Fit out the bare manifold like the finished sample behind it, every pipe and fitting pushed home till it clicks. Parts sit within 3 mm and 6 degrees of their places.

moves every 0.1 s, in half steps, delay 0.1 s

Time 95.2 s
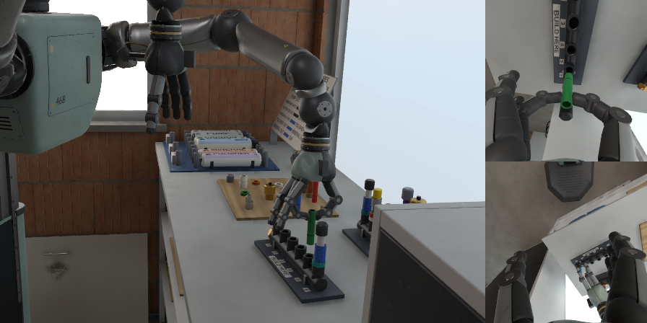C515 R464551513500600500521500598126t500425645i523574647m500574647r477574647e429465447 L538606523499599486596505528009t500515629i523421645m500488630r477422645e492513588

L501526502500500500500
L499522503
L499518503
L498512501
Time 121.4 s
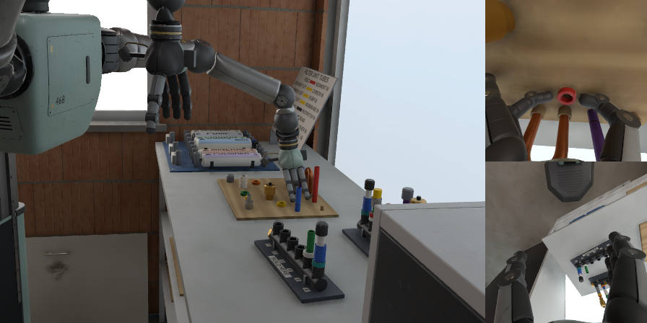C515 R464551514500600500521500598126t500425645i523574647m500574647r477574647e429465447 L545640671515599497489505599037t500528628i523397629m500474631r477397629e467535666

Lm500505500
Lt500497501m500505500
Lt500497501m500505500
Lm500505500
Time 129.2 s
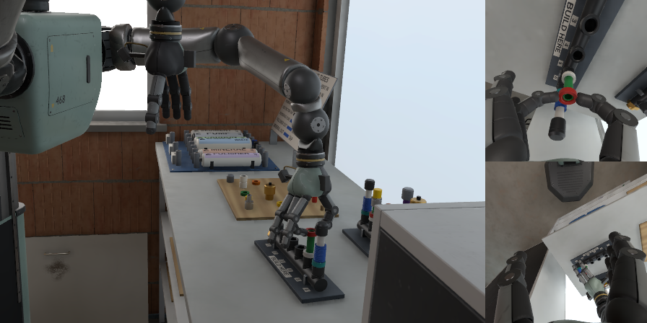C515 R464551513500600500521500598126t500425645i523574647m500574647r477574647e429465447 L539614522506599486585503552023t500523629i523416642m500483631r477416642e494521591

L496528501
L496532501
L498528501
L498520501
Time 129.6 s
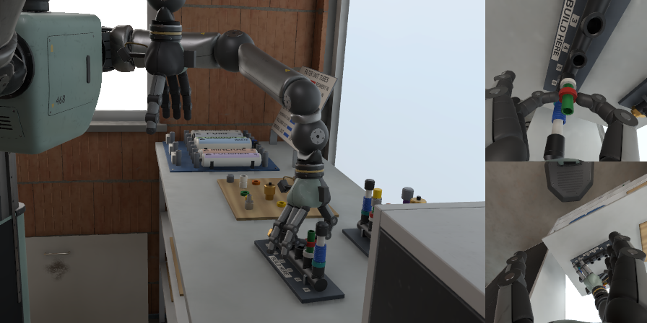C515 R464551513500600500521500598126t500425645i523574647m500574647r477574647e429465447 L539620522505599486585503552023t500523629i523416642m500483631r477416642e494525590

L496514501
L496508501
L498504501
hold
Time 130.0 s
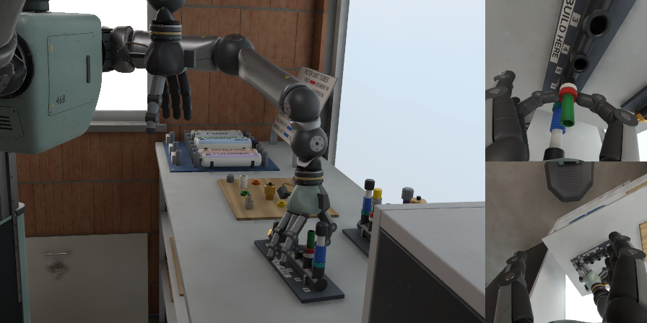C515 R464551513500600500521500598126t500425645i523574647m500574647r477574647e429465447 L539623522506599486585503552023t500523629i523416642m500483631r477416642e494526590

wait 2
L497498503t500498499m500504499
L497496503t500499500m500501500
Lt500501500m500499500
hold
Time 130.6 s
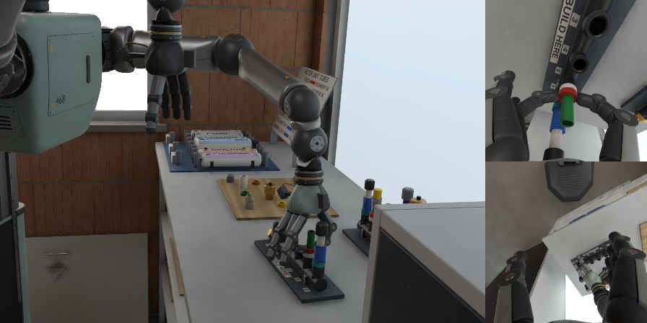C515 R464551513500600500521500598126t500425645i523574647m500574647r477574647e429465447 L539623522505599486585503552025t500524629i523416642m500482632r477416642e494526590

Lt500501500
L498496501t500501500m500499500
L498482501t500504500m500497500
L496468508t500507500i500494496m500491499r500494497
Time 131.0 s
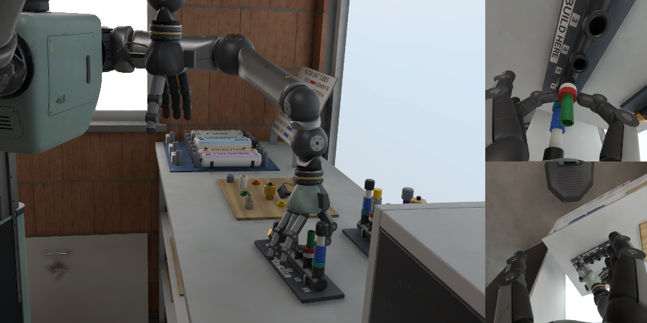C515 R464551513500600500521500598126t500425645i523574647m500574647r477574647e429465447 L539621522505599486585503552028t500525629i523416642m500480631r477416642e494526590

L488456533t500505500i500488492m500493499r500488493
L481454563500498500500t500502500i500487492r500486491
L474466588500496500500t500499500i500490493r500489492e500472589
L471486602500494500500i500492494r500492494e494482597
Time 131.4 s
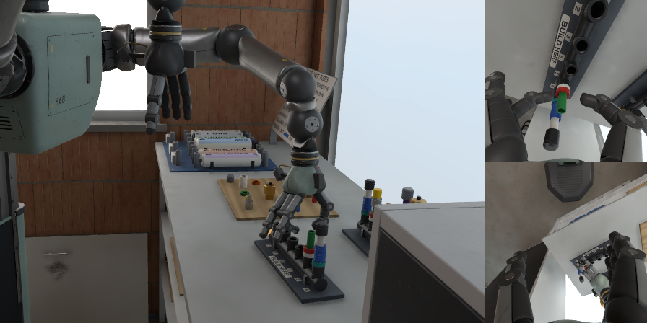C515 R464551513500600500521500598126t500425645i523574647m500574647r477574647e429465447 L535613534506599486584502554038t500529628i523402633m500474631r477403633e494519605

L470498607501492502500i500496496
L469504605501492502500
L469508605501492502500i500496496r500499499
L471508602498492501500i500498498
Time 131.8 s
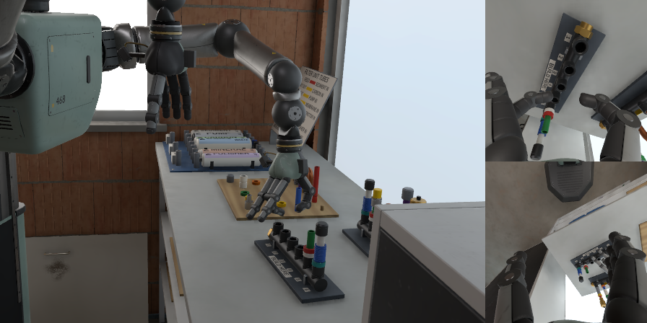C515 R464551514500600500521500598126t500425645i523574647m500574647r477574647e429465447 L529614558506599486581503559038t500528629i523402633m500473631r477398630e490519629

L469508603498492501500
L468508607501490502500e459502585
L469508605501490502500i500495496r500498498e454498578
L469508605501490502500
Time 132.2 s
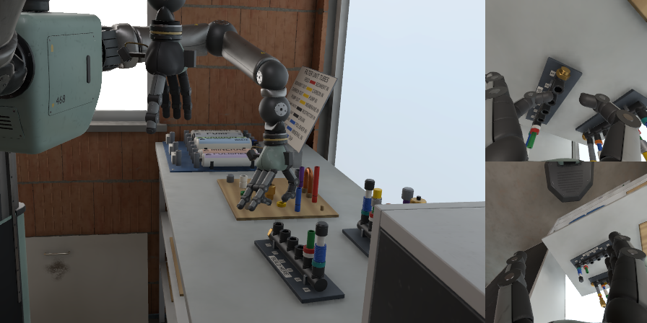C515 R464551514500600500521500598126t500425645i523574647m500574647r477574647e429465447 L523616581507599486576504564038t500528629i523402633m500473631r477399631e480520650

L469508603501492502500i500496496
L469508603501492502500i500497497
L467510606501492502500i500497497
L467510606502492499500
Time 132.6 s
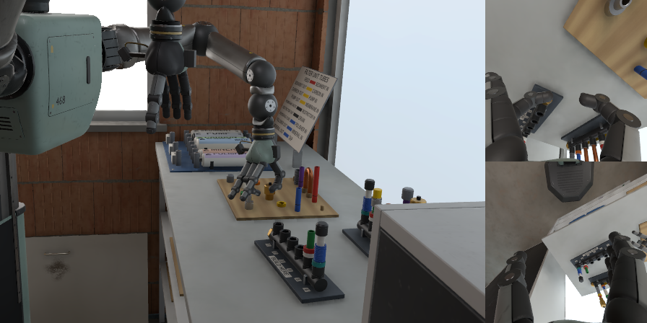C515 R464551514500600500521500598126t500425645i523574647m500574647r477574647e429465447 L516618604506599486572505569038t500528629i523401632m500473631r477399631e466523667

L468510601502492499500
L469512592501494502500
L476514575501496502500i500496496
L483516556e465504522
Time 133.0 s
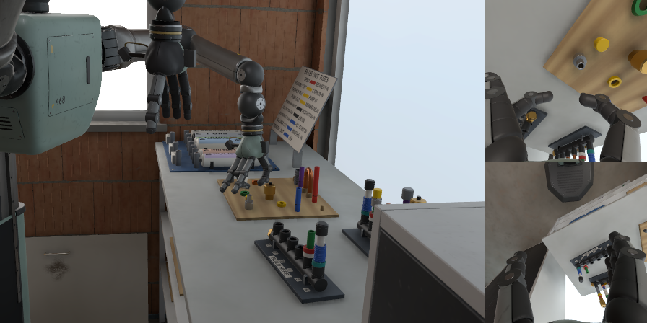C515 R464551514500600500521500598126t500425645i523574647m500574647r477574647e429465447 L510621624507599486569505572038t500528629i523400631m500473631r477399631e451526678

L488514533500498500500
L493512517
hold
L498500501502500499500
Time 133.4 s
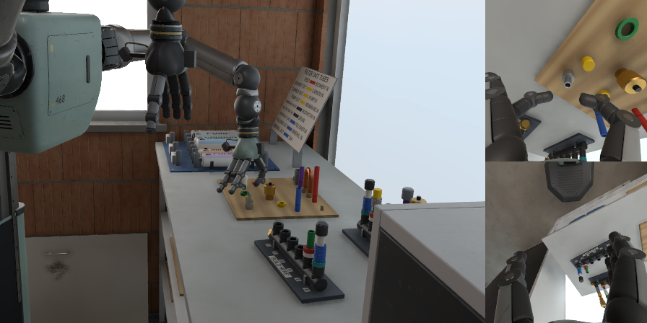C515 R464551514500600500521500598126t500425645i523574647m500574647r477574647e429465447 L509624629507599486568506573038t500528629i523400631m500473631r477399631e448527679

hold
hold
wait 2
L496498495
hold
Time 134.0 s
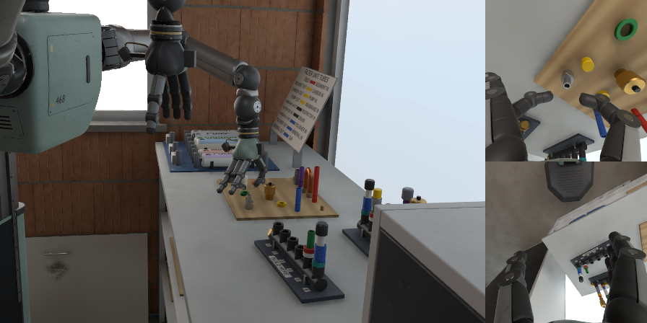C515 R464551514500600500521500598126t500425645i523574647m500574647r477574647e429465447 L509624629507599487568505573038t500528629i523400631m500473631r477399631e448527679

hold
hold
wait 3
L497510499
L497522499
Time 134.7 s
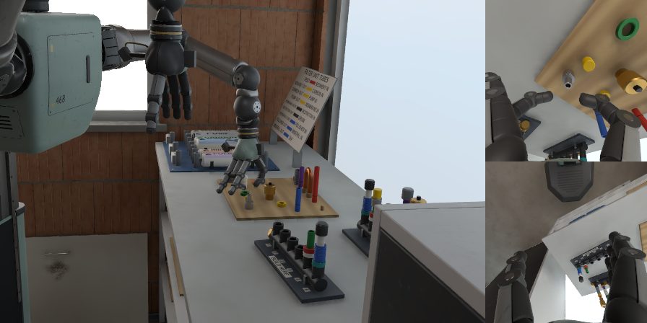C515 R464551514500600500521500598126t500425645i523574647m500574647r477574647e429465447 L509625629507599487568505573038t500528629i523400631m500473631r477399631e448527679

L497532499
L499538498
L497540499
L497536499
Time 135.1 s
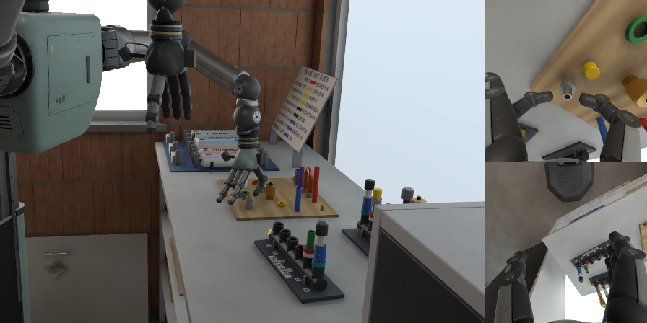C515 R464551514500600500521500598126t500425645i523574647m500574647r477574647e429465447 L509634629506599487568505573038t500528629i523400631m500473631r477399631e451529678

L497526499
L497516499
L497506499
hold
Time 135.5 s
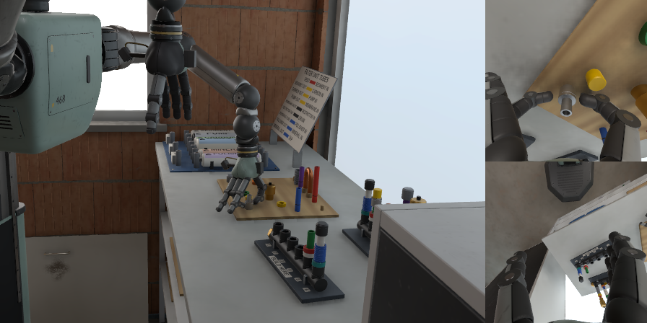C515 R464551514500600500521500598126t500425645i523574647m500574647r477574647e429465447 L509638629507599487568505573038t500528629i523400631m500473631r477399631e452530677

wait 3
Lt500497500i500497498m500503500r500498498
Lt500495500m500505500
Lm500505500
Lm500505500r500498498
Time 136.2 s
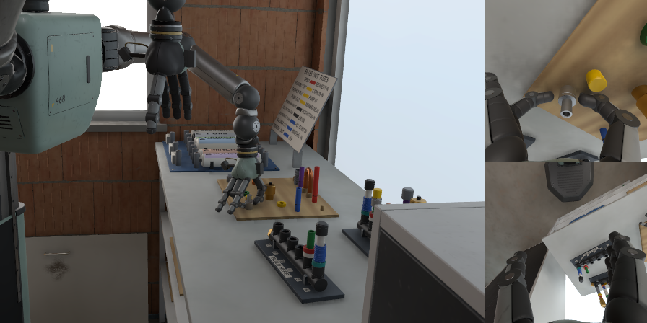C515 R464551514500600500521500598126t500425645i523574647m500574647r477574647e429465447 L509638629507599487568505573033t500526629i523398630m500476631r477399631e452530677

Lt500497500m500505500
Lm500505500
Lt500497500m500505500
Lt500496500m500505500
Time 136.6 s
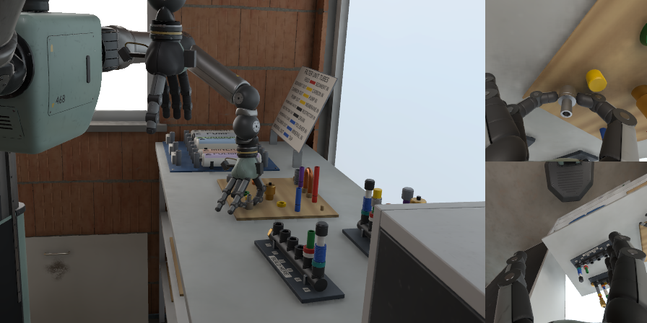C515 R464551514500600500521500598126t500425645i523574647m500574647r477574647e429465447 L509638629507599487568505573023t500523629i523397629m500482631r477400631e452530677

Lt500500499m500503498
Lt500497498i500504504m500507496r500501500
Lt500493496i500506505m500512493r500503503
Lt500492496i500506505m500513493r500506505
